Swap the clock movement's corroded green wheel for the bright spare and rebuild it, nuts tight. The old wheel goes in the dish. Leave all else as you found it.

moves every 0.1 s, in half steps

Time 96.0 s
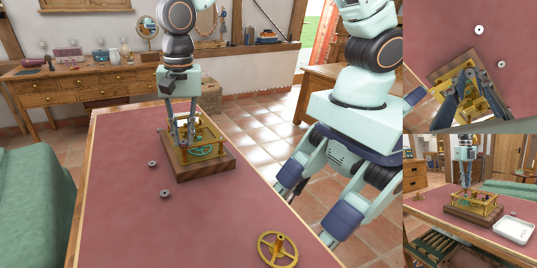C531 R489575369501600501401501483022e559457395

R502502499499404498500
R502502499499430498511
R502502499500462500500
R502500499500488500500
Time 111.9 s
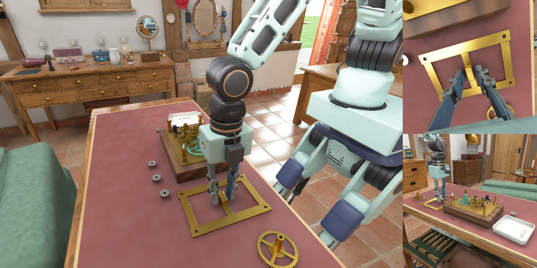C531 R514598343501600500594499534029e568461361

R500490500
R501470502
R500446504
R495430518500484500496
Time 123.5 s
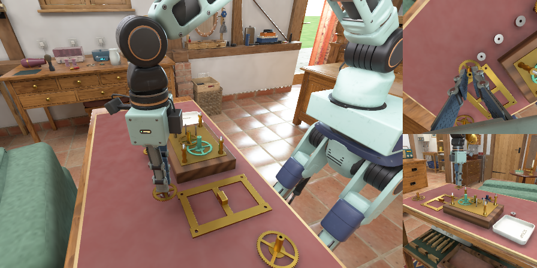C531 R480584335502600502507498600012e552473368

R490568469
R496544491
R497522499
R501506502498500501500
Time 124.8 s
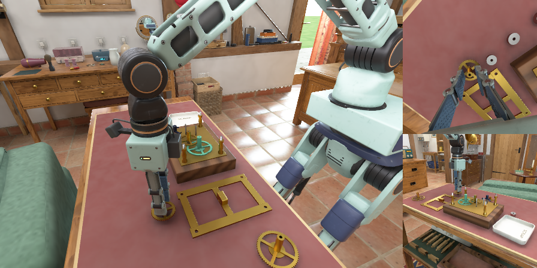C531 R479593333501600500507500600026e549479365

R501464502
R500438504
R506422522
R511418548
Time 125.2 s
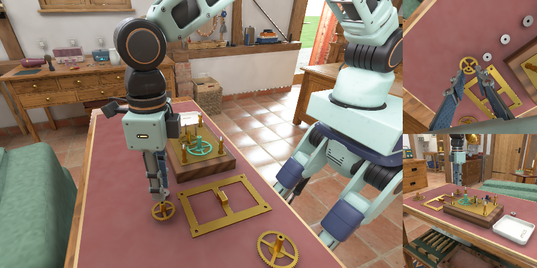C531 R479580335501600500507500600026e552473368

R515434577
R520458601
R523482613
R525494618502500499500
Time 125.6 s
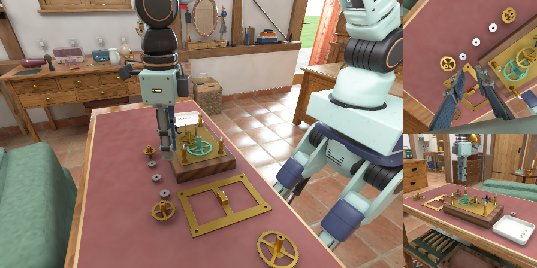C531 R483570355500600500507500600026e559460379

R525502618
R525508618
R524514614
R521520605
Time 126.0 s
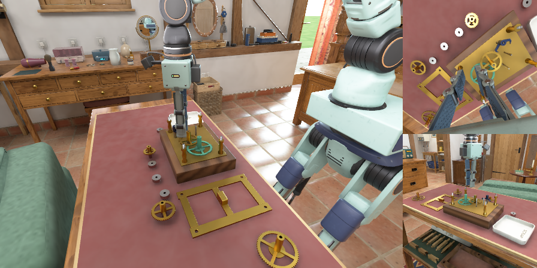C531 R489572381500600500507500600026e563454390

R517520580
R509512549
R506504522
hold
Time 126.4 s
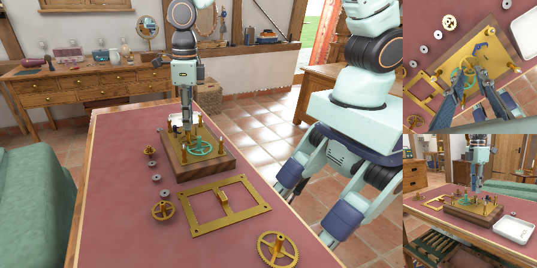C531 R491575393501600500507500600026e563453394

R500500500
hold
hold
R499508498500502500500
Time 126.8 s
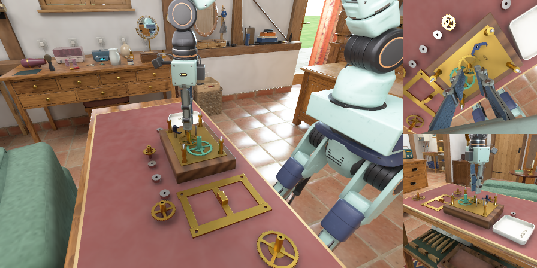C531 R491575393501600500507500600026e563454394

R499516498500506500500
R499526498
R498530501
R500524500
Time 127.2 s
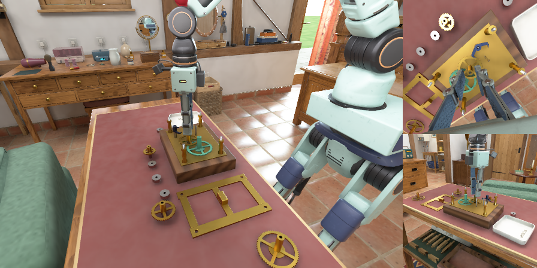C531 R491579393501600500509500600026e561456394

R500514500500500500482
R500504500500498500500
R500502500500494500500
hold
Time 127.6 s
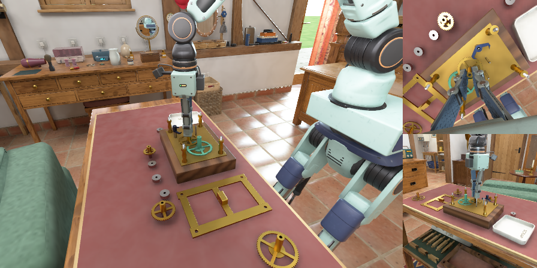C531 R491581393501600500507500600012e560456394

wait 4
R502502499
hold
hold
R500492500
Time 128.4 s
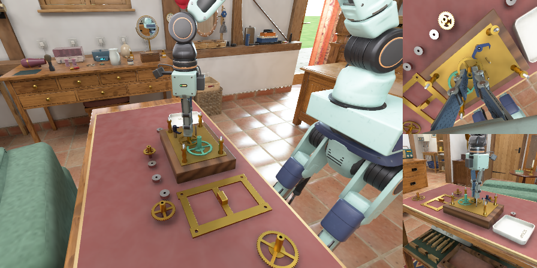C531 R491581393501600500507500600012e560456394

R502480499
R502454499
R500436500
R498440501
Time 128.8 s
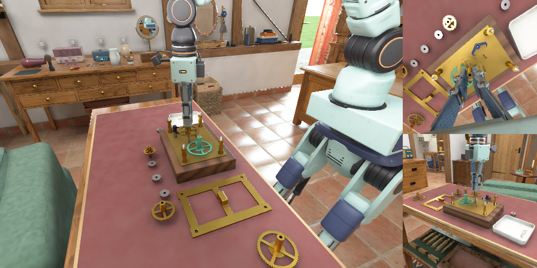C531 R491573393501600500507500600012e564453394

R491458504
R466480511
R438492519
R411502527
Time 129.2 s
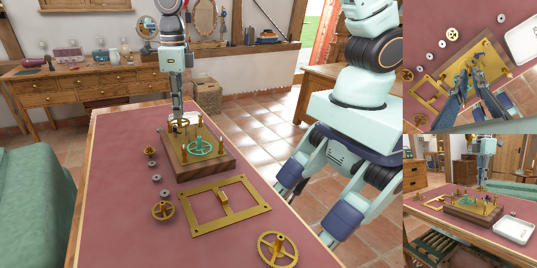C531 R482567396502600500507500600012e561455395

R396508532
R392528534
R394548533
R411570527
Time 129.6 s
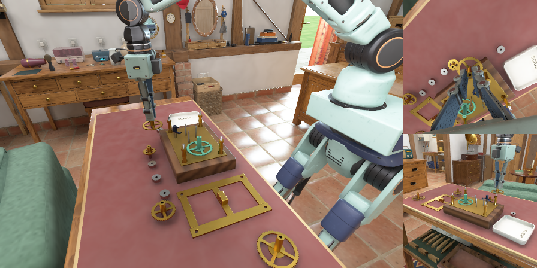C531 R459575403502600500507500600012e543474398

R438582519
R467582511
R486572504
R496546500
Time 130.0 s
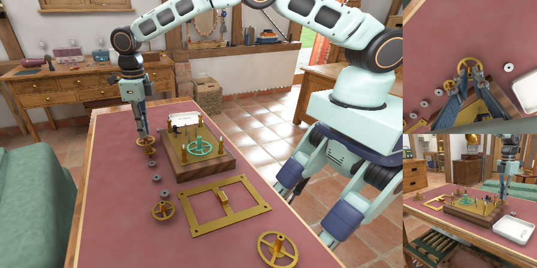C531 R453591405502600500507500600012e535490400

R500522500
R500508500
hold
hold
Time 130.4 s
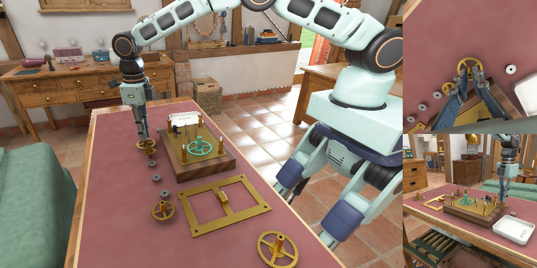C531 R453593405501600500507500600012e534491400

R500502500500500500514
hold
hold
hold
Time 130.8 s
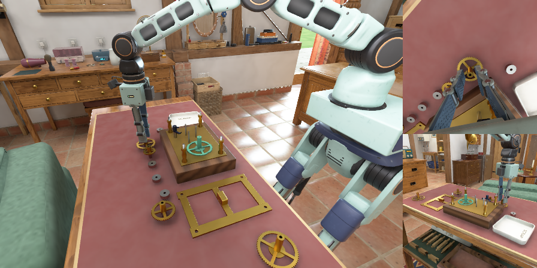C531 R453593405501600500507500600026e534491400

R500494500
R500484500
R502462499
R505436498
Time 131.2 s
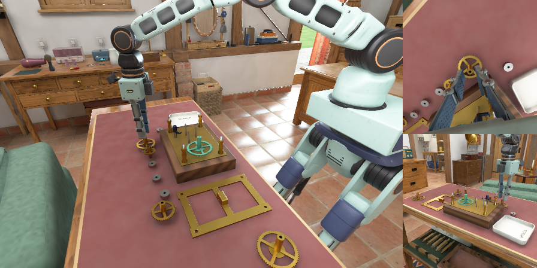C531 R453589405501600500507500600026e535489400

R524426489
R552434479
R578456464
R598480455
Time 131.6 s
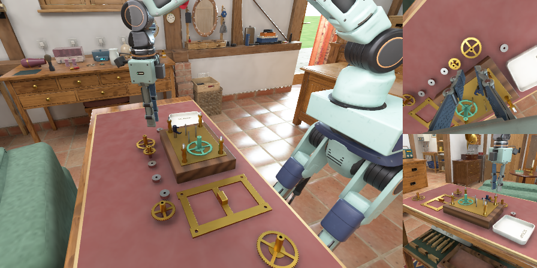C531 R466575399500600500507500600026e545472397

R609496450
R613500448
R610502452
R605502454
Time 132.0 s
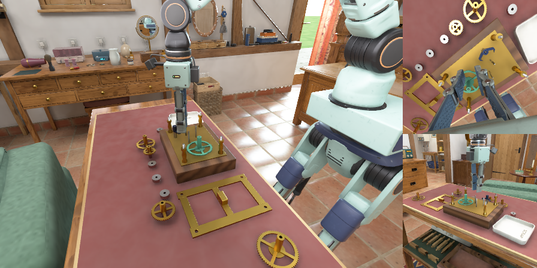C531 R490575388500600500507500600026e561456392

R583502464
R552500479
R522500490
hold
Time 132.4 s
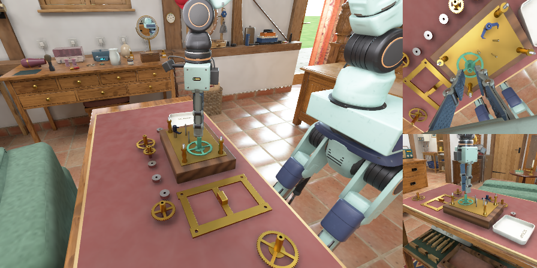C531 R500575384500600500507500600026e569450391

hold
hold
hold
R501508502500502500500
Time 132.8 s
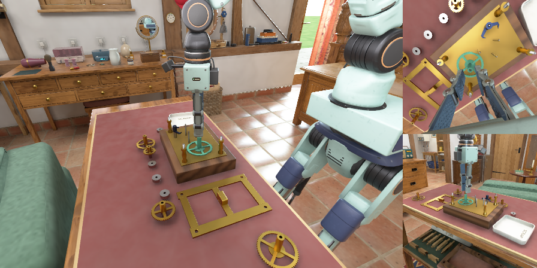C531 R500575384501600500507500600026e568450391

R501518502500504500500
R501526502500504500500
R500528500
R500522500500502500500
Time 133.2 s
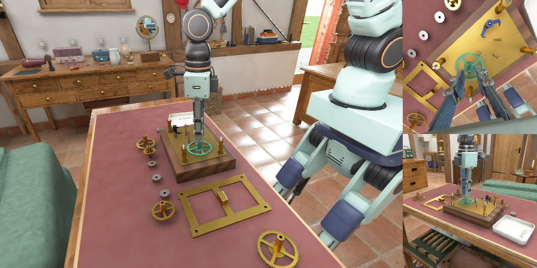C531 R500580384501600500509500600026e566452390

R500514500500500500482
R500506500500496500500
R500500500500494500500
hold
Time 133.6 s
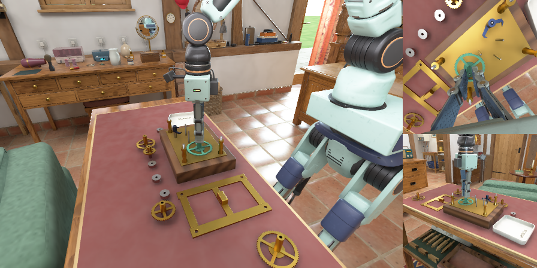C531 R500582384501600500507500600012e565453390

hold
hold
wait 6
R498490501
R500478500
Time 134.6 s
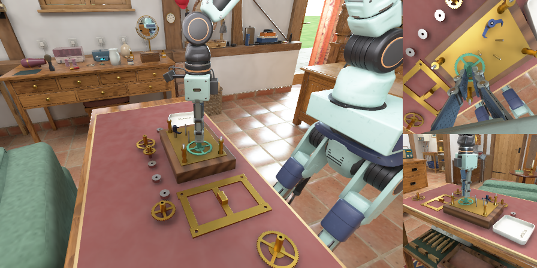C531 R500581384501600500507500600012e565452390

R500454500
R501432502
R499428507
R497438517
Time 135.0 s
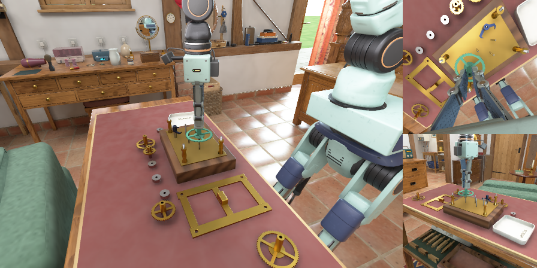C531 R500568385501600500507500600012e572448392

R490462542
R484484571
R478498596
R475500608
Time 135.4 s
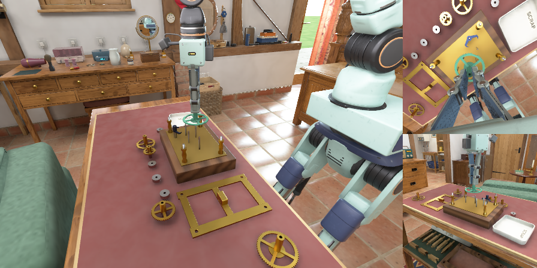C531 R497563396501600500507500600012e572448397

R475500613501500502500
R475502613
R475512615
R475528615
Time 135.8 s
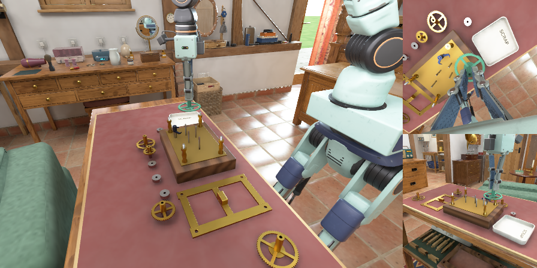C531 R491564424501600500507500600012e566452406

R475550608
R477570599
R484576571
R490568542
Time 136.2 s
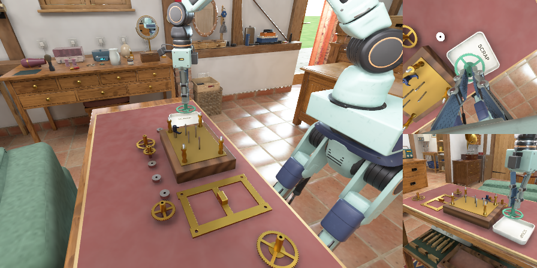C531 R486578445501600499507500600012e555462416

R494544516
R497522503
R500508500
hold
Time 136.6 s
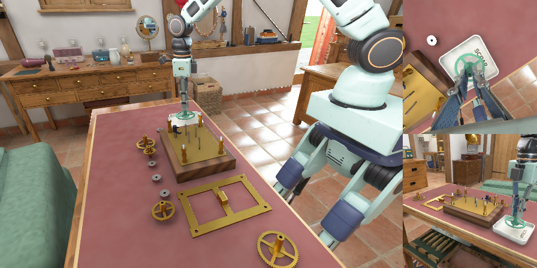C531 R485584447501600500507500600012e553465417

hold
R501508497
R503518497
R502528499
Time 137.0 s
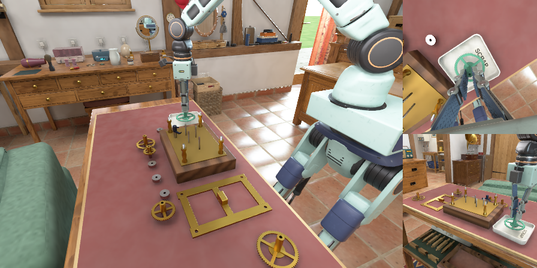C531 R486586446501600500507500600012e552466418

R500530500
R500524500
R502514499
hold
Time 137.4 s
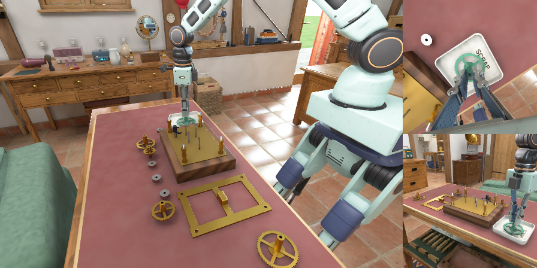C531 R486591446501600500507500600012e550468418

R500500500
R498500501
hold
R500500500500500500514
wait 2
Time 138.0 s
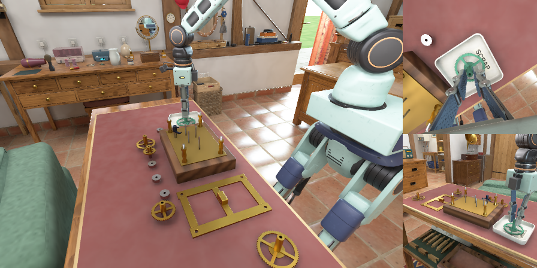C531 R486592446501600500507500600022e550468418

hold
R500498500
R500492500
R500480500
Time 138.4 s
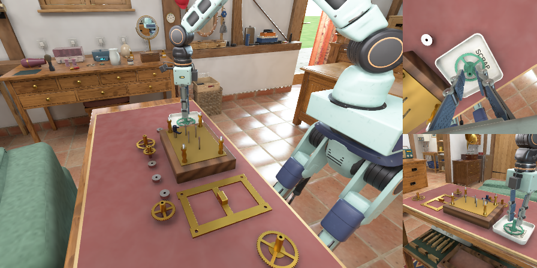C531 R486591446501600500507500600026e550468418

R501456497
R505434491500504500500
R514424469500518500500
R522426442499528498500
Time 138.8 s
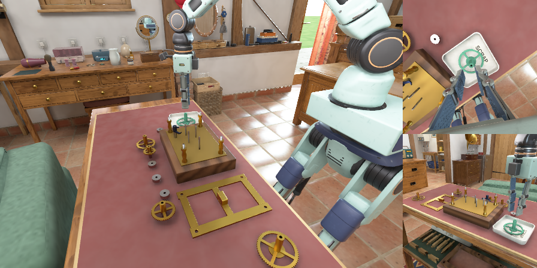C531 R487580445500600500510500600026e556461415

R530446416499520498500
R537470402
R539488394
R539498394
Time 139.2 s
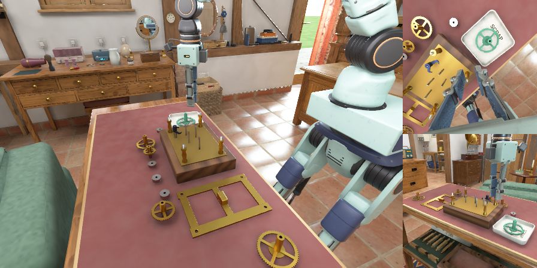C531 R495570423500600500522500598026e566451404

R539502394
R540500391
R539500394
R539500394
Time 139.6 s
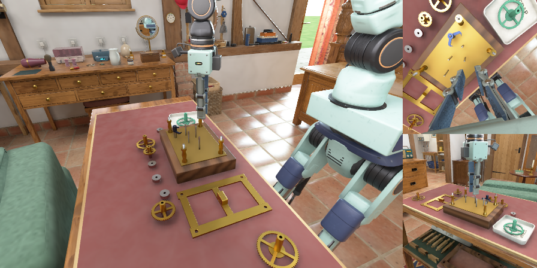C531 R504570400500600501521499598026e574447395

R539500394
R539502394
R541506393
R540508391
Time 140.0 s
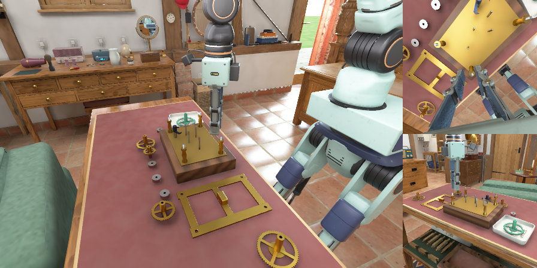C531 R513571376501600501521499598026e579444388

R539514394
R539522394
R539530394
R539534392
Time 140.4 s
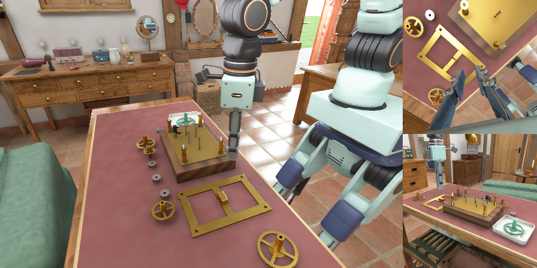C531 R521575353501600501521499598026e581446379

R540534391
R539532394497502499500
R541530393
R539526394
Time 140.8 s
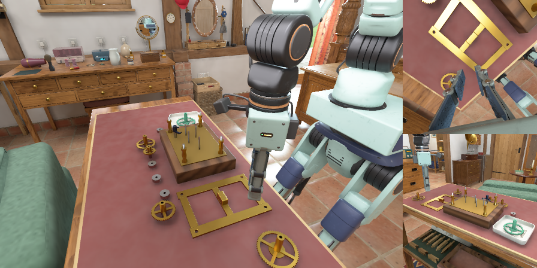C531 R530582330501600501522499597026e580450367

R538520401
R532512417
R522504446
R511502471
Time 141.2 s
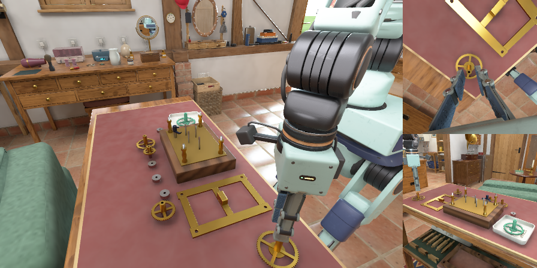C531 R537585313501600501522499597026e581455358

R502500490
hold
R500500500
hold
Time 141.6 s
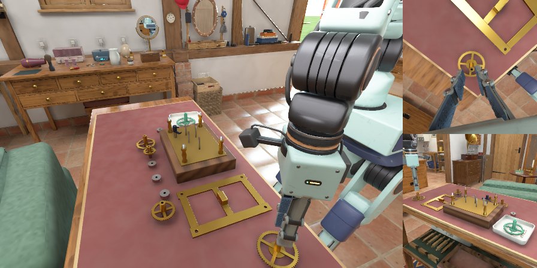C531 R538585311501600500522499597026e581455357

R501502502
R500508504500502500500
R501516506500504500500
R501526506500504500500
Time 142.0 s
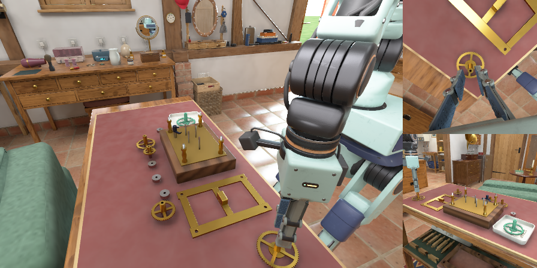C531 R538588312501600500524499597026e581455357

R502530504
R500522500
R500512500500500500482
R500506500500498500500
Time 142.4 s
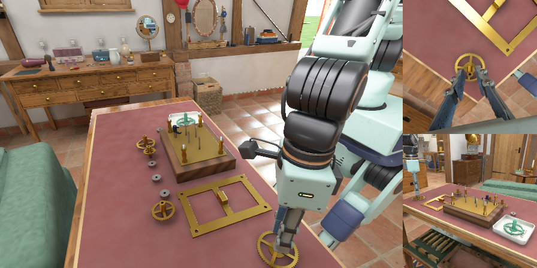C531 R538592312501600500524499597023e579457355

R500502500500494500500
hold
hold
hold
hold
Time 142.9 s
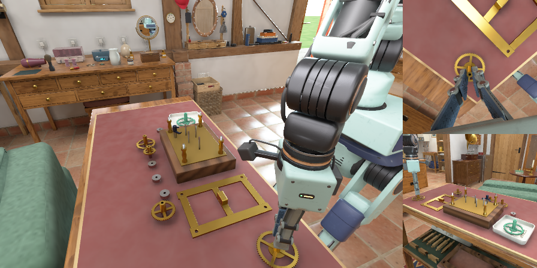C531 R538592312501600500522499598012e579458355

R499490503
R498476505
R487450526
R476426548
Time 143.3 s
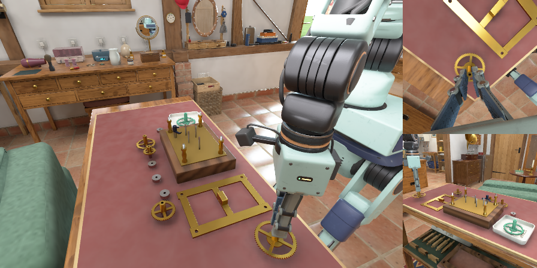C531 R536585316501600500522499598012e580454359

R462412575500500500500
R451412595
R445420606
R444434609
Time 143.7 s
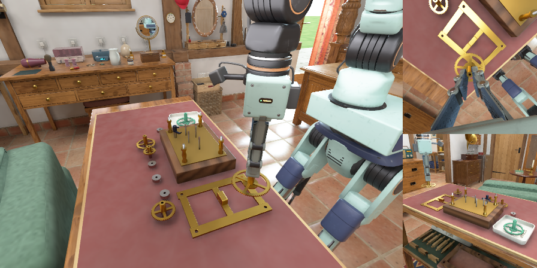C531 R525566336501600499522500598012e585445374

R443462607
R441486606
R443498605
R445500606
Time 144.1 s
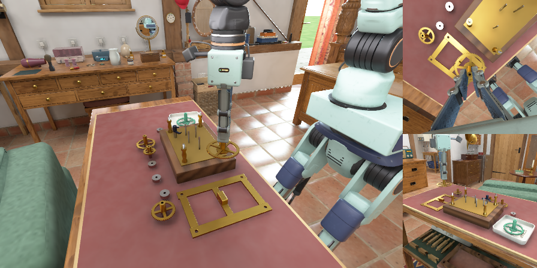C531 R514563357501600500522500598012e582444382

R445502606
R446506604
R451516590
R462526570
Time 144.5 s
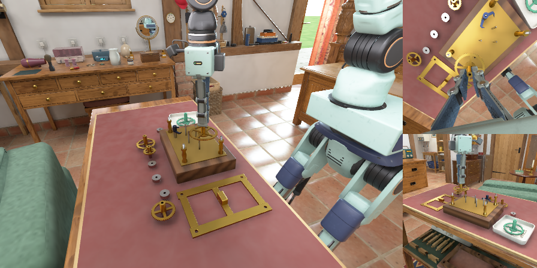C531 R502566381502600499522500598012e575447388

R477524541
R492516517
R499508503
R500502500
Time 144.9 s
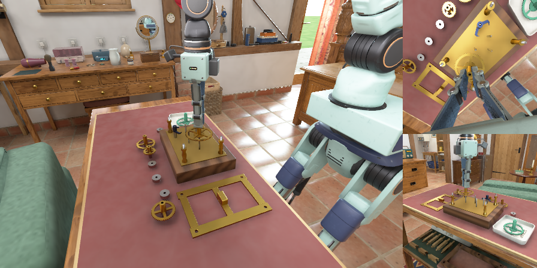C531 R500569384501600500522500598012e572448389

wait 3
R500500500
R500502500
R500508500
R500510500
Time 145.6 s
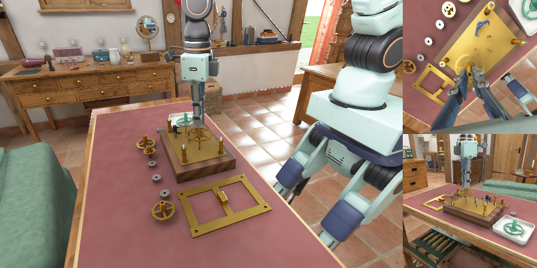C531 R500569384501600500522500598012e571449389

R500510500
R500510500501500502500
R500512500
R500510500
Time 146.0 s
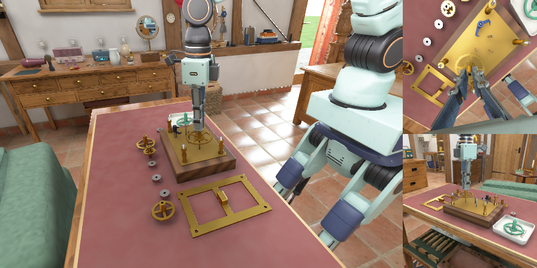C531 R500572384500600500522500598012e570449389

R500510500
R500512500
R500512500
R500512500
